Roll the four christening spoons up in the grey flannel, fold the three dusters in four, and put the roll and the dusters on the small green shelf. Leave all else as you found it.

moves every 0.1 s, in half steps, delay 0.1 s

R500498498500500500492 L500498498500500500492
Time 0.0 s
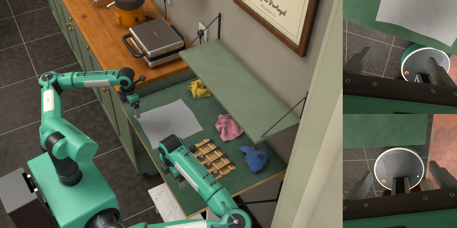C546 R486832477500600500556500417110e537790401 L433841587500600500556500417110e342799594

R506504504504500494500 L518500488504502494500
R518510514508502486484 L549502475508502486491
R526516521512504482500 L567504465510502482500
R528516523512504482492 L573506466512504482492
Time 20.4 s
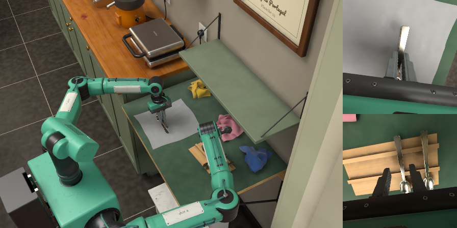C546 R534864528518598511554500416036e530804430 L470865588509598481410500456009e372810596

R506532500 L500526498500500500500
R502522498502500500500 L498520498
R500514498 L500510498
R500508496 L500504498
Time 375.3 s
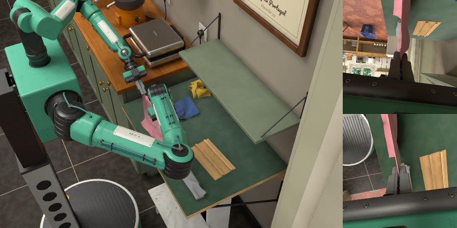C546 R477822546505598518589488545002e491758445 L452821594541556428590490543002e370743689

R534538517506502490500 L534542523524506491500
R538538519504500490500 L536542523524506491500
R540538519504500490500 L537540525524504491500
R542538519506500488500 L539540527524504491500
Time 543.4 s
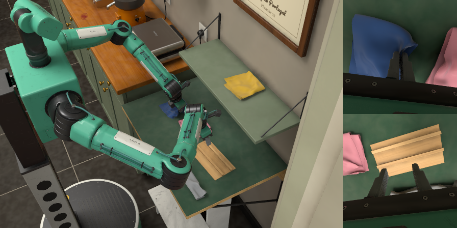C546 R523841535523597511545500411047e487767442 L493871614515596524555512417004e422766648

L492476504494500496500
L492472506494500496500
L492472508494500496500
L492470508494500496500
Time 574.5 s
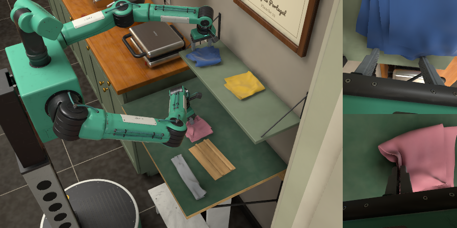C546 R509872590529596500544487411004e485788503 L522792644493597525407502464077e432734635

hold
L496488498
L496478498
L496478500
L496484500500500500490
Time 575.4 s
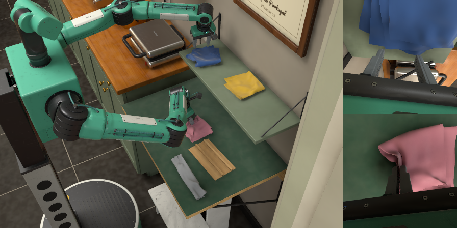C546 R509872590529596500544487411004e485788503 L522787644494597525405502469059e431730636

L488496492500516500500
L488496492500516498491
L490498494500514498500
L492498496500512500500
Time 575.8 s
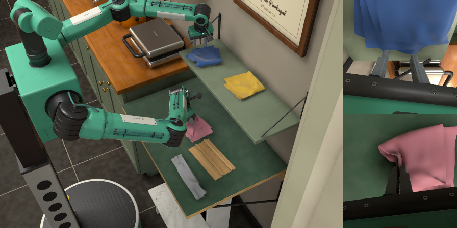C546 R509872590529596500544487411004e485788503 L520787642497597526402503480040e428728641

L496504496500508500500
L498510498
L498514500
L496516500
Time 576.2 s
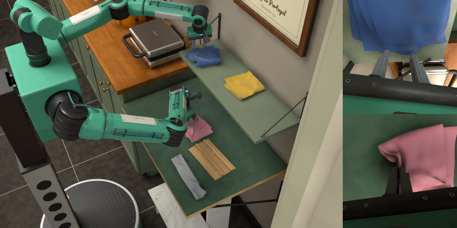C546 R509872590529596500544487411004e485788503 L519788642499597526401503486040e427729643

L496514498
L496510498
L498508498
L498506498
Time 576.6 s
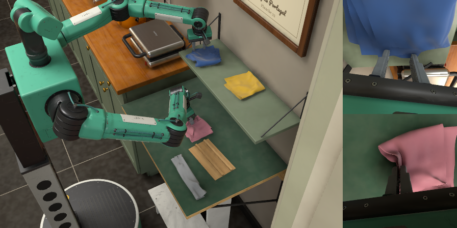C546 R509872590529596500544487411004e485788503 L519791642499597526401503486040e427730643

hold
L498502498
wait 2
L498502500500496500503
L500502500500494500507
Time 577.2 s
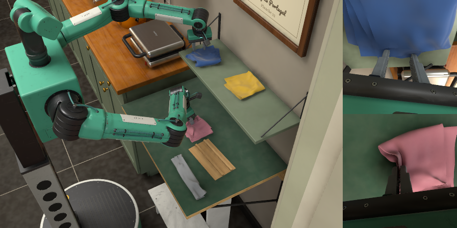C546 R509872590529596500544487411004e485788503 L519792642499597526401503486040e428731643

L500502500500492502500
L500502502500492502504
L500502502500492500500
L500502502500492500503
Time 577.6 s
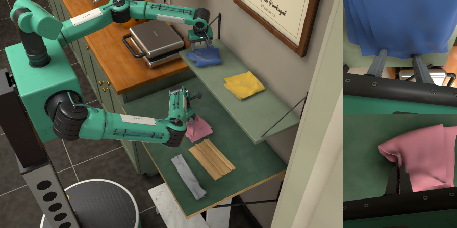C546 R509872590529596500544487411004e485788503 L520792642496597526402502481051e429732641

L500502502500492500500
L500502502500492500504
L500502502500492500500
L500502502500492500500
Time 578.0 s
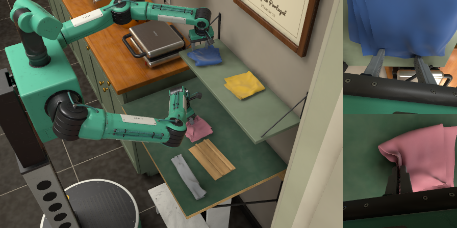C546 R509872590529596500544487411004e485788503 L520792643495597526403501475058e430732639

hold
hold
hold
L498502500500498500504
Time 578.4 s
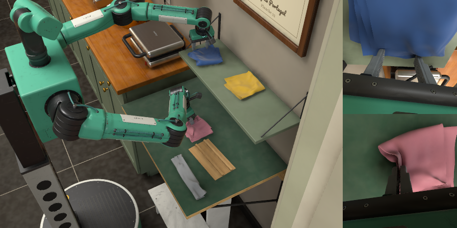C546 R509872590529596500544487411004e485788503 L520792643494597525404501472058e431733638

L500502502500496500507
L500502502500496500500
L500502502500496500504
L500502502500496500500
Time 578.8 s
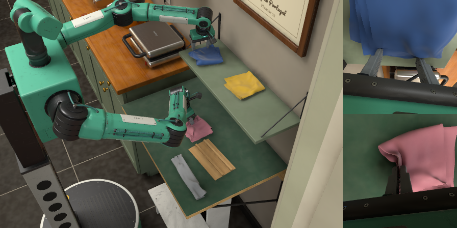C546 R509872590529596500544487411004e485788503 L521792643493597525405501470068e431733637

L500502502500496500503
L498502502500496500500
L498502502500496500505
L500502502500496500500
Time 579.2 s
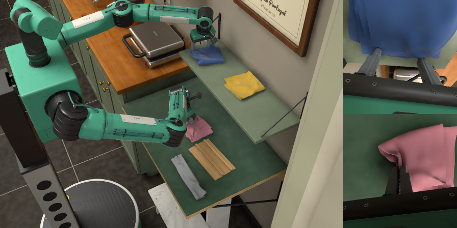C546 R509872590529596500544487411004e485788503 L521792644492597525406501467076e432734636

L500502500500496500504
L498500500500496500500
L498500502500496500504
L498502504
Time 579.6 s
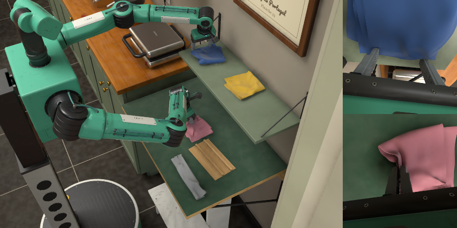C546 R509872590529596500544487411004e485788503 L522792644492597524407501464084e433734634

L498500502500496500500
hold
hold
L496500500
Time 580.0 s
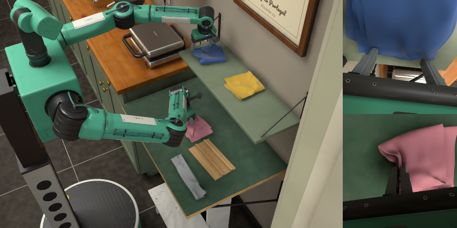C546 R509872590529596500544487411004e485788503 L522792645492597524407501462083e433735633

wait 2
R498494496502500502500 L496492498
R498488494504500504500 L498484496
R498482494506500504500 L498476494
R498478494508500502500 L496470494
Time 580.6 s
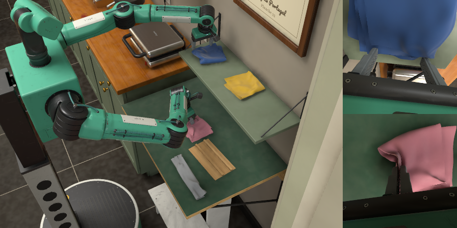C546 R509870589527596502545490411003e485787501 L523790644491597524407501462083e433734633

R498474492506500502500 L492464492
R496472492506500504500 L486458490e500476494
R498470490506500504500e510484480 L482452488
R498468488506500502500 L478452486500500500495
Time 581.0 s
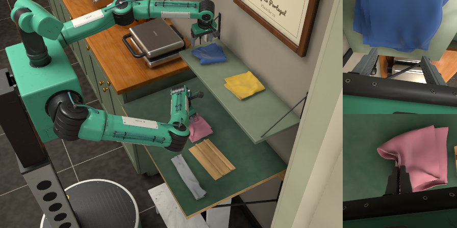C546 R509865587525597507545495411003e487786496 L522782643491597524407501462083e433729633

R498466488506500502500 L474452487494498498500
R498468488506500504500 L472454491488498496496
R498478492 L468456493486496496500
L466458493488496496496
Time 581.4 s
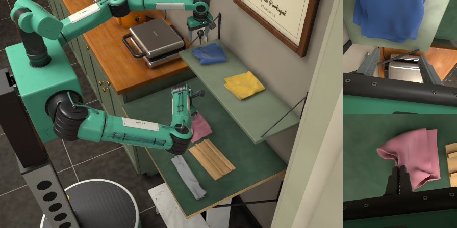C546 R509858585523597511545500411003e489782490 L517772640493598519408501461074e428722640

L464458493488496496500
L462458493486496494496
L460458497488496490500e461480545
L456460501492498484497e451476553
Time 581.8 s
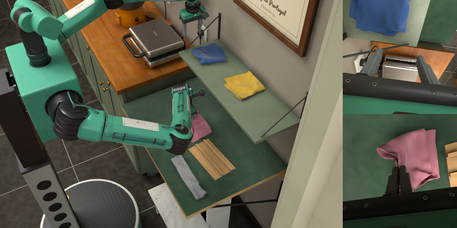C546 R509858585523597511545500411003e490782489 L510763639498599510409502458066e421718650

L452460505494498482500
L450460509492498482497
L448462513492498480500
L450466515494498482500
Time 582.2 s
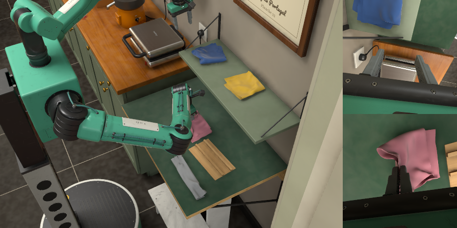C546 R509858585523597511545500411003e490782489 L500755640512599505411513456060e407713663

L468478509496500490500
L488490500
hold
hold
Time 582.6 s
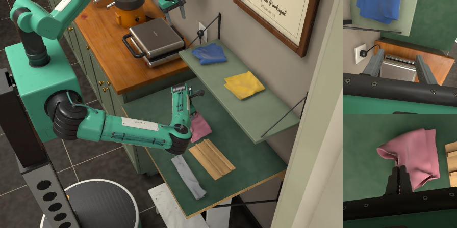C546 R509858585523597511545500411003e490782489 L494751642519598503412518456060e397713671

hold
hold
L494496500
R496498498
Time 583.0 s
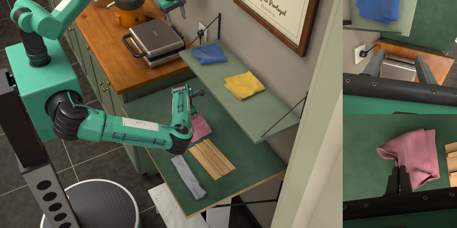C546 R509858585523597511545500411003e490782489 L494751642518598503412518456060e397713670

hold
R498498498
hold
hold
R500478492
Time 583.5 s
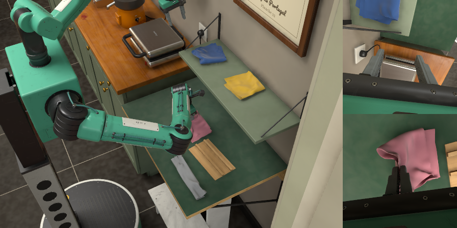C546 R509858585523597511545500411003e490782489 L494751642518598503412518456060e397713671

R500460484
R498454478
R494456480
R492458482e510476484
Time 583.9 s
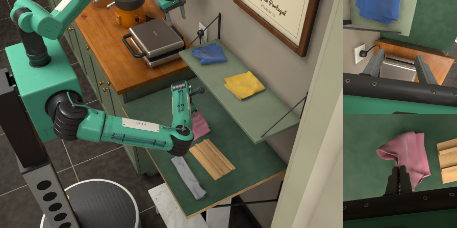C546 R509851581523597511545500411003e491780485 L494751642518598503412518456060e397713671

R488458484
R486456484500498500500
R484458484500496500500
R480458484500496500500
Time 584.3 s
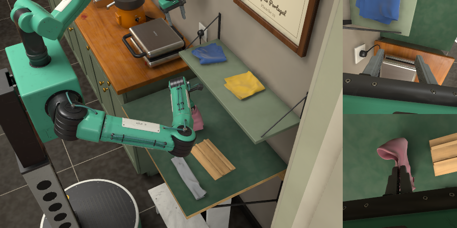C546 R506842578523597512546500411003e493775481 L494751642518598503412518456060e397713670

R476458483500496500500
R474458483500496500500
R474458483500494500500
R472456485500492500500
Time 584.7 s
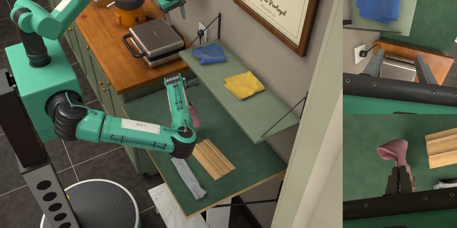C546 R501832575523597513549500413003e494771476 L494751642518598503412518456060e397713670

R472454485498488500500e506474490
R472452487498486500500e506472490
R470452489500486500500e504478490
R468450489500486500500e504478492
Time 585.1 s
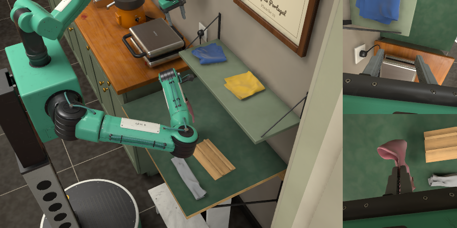C546 R495823572522597514556500417003e495766473 L494751642518598503412518456060e397713671

R470452491500488500500e504480494
R480470494500492502500e502488498
Re500498502
R500498500500500500500
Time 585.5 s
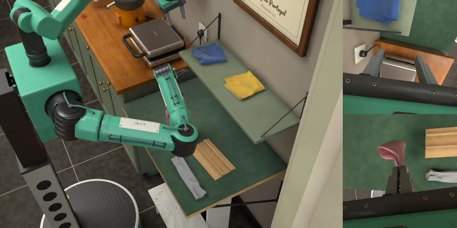C546 R490815571520597516562500422003e496762471 L494751642518598503412518456060e397713671

hold
hold
hold
hold
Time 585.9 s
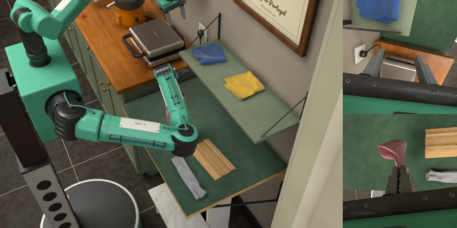C546 R491815571520597516562500422003e496762471 L494751642518598503412518456060e397713671

hold
hold
hold
hold
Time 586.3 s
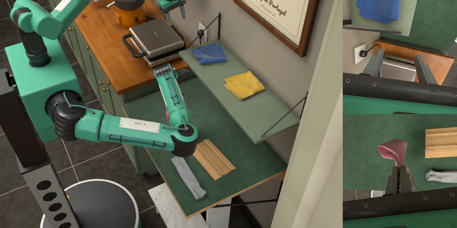C546 R491815571520597516562500422003e496762471 L494751642518598503412518456060e397713671

hold
hold
hold
hold
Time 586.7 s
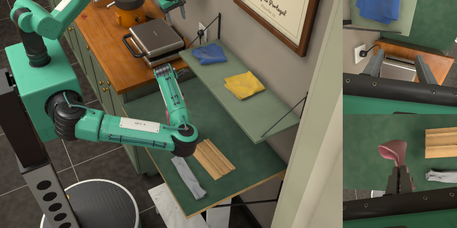C546 R491815571520597516562500422003e496762471 L494751642518598503412518456060e397713671

hold
hold
hold
hold
hold
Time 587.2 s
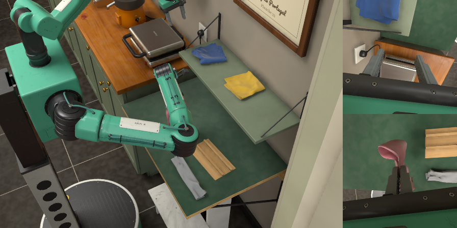C546 R491815571520597516562500422003e496762471 L494751642518598503412518456060e397713671

L502500498500500500491
L526514495502500496500
L552530489504500494491
L566538485504500492500
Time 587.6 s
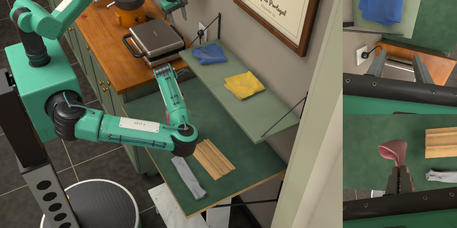C546 R490815571520597516562500422003e496762471 L498753642520598504412520456043e399713670

L566538485504500492491e549518465
L562538485504500492500e547518463
L560538485504500492492e547522461
L562542485504500492500
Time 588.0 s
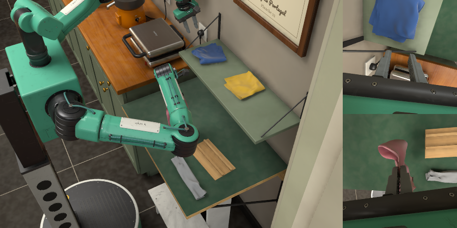C546 R491815571520597516562500422003e496762471 L513762639525597507413525457025e409717662

L564544485502500492493
L570550484502500492500
L572550484504500492492
L566550483504500494500
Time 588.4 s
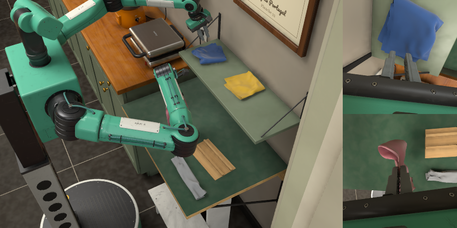C546 R491815571520597516562500422003e496762471 L528773636529595509415530457010e420724653

L556548485502500494500
L536542491502500494500
R496498500 L514534496502500494500
L502528500e508514490
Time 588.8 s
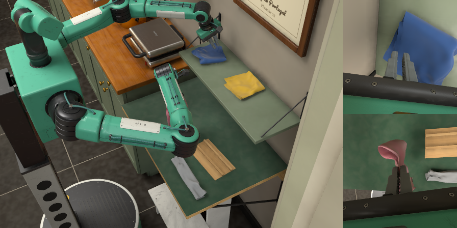C546 R491815570520597516562500422003e496762471 L540783633532594511416534458010e429731642

L496524500500500498503
L496520500
L496518500500500500495
L498514500
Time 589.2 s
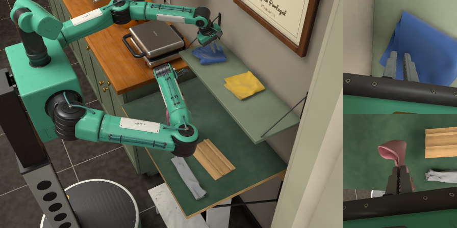C546 R491815570520597516562500422003e496762471 L540789633533594511416535458013e429734642

L496510498
L496506500
L496502500
hold
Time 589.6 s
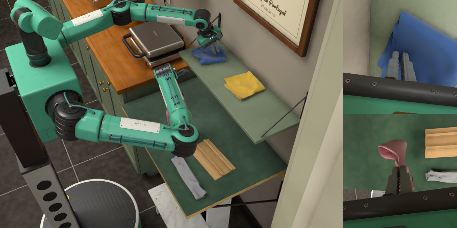C546 R491815570520597516562500422003e496762471 L540791633533594511416535458007e429735642

L496500500
L496500502
L494500502
L494500504
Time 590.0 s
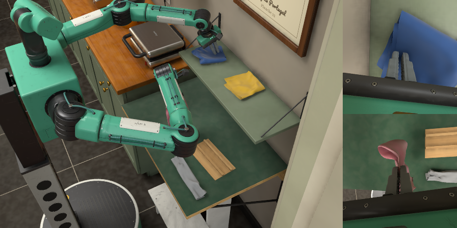C546 R491815570520597516562500422003e496762471 L540791633533594511416535458006e429735642

L494500506
L492500508
L492500510
L492500514
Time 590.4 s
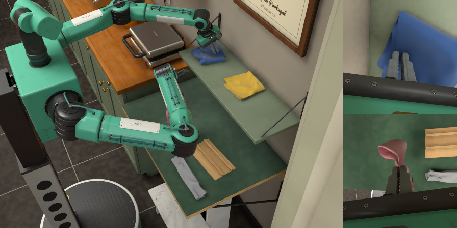C546 R491815570520597516562500422003e496762471 L539791634533594511416535458006e428735643

L490500514
L490500514
L490500512
L492500508
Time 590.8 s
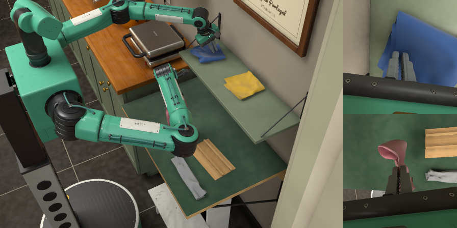C546 R491815570520597516562500422003e496762471 L538791637533594511416535458006e427735645

hold
hold
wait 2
R494488500500504498500 L496488502
R492478498502508496500 L494474502
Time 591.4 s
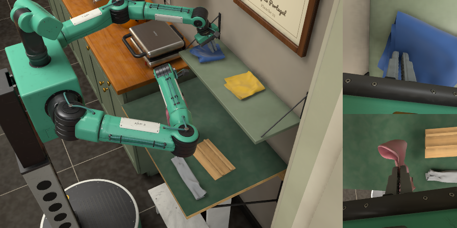C546 R491815570520597516562500421003e496762471 L538791637533594511416534458007e427735646

R494474498502510496500 L492466500
R494472498502510496500 L490462498
R494472498502510496500 L488462496
R496472498502510496500 L482460498498500498503e494480508
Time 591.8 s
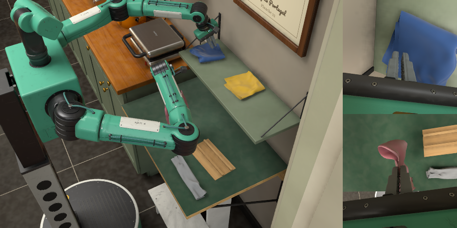C546 R490809570524596516556500417003e496760471 L536784637533594511416535458007e426732647

R498470500504516496500 L472456499496500498500e480476522
R498466500506522496500 L462454501496502498500e475476529
R498466500506526496500 L456452503496502498500
R500466500506528496500 L452452503496502498506
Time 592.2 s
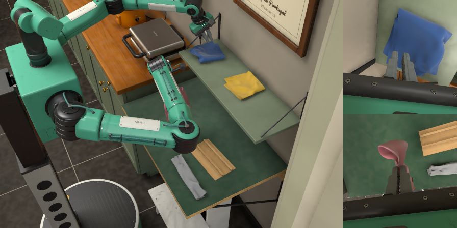C546 R490803570529594516544502410003e497758472 L531775637535593508416535458009e421726652

R502466500506526496500e504482510 L452454505494502498500
R504464498506526496500e504482508 L450452507492502498505
R504462498506528496500 L442450511492504498500
R504460500508528496500 L436448517492504498505
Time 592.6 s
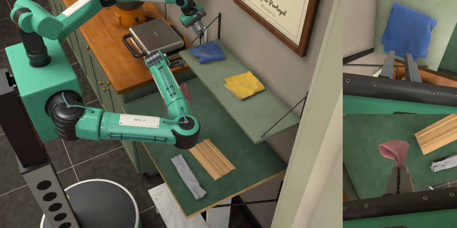C546 R491795570535593514524505403003e497755474 L520765638537593504416535458020e412722661

R504460502508526496500 L434450521492502500500
R504460502506528498500 L432452521490502500506e445486539
R504460500508528498500 L436462519490504498500
R504458502510528500500 L442472519492504498506
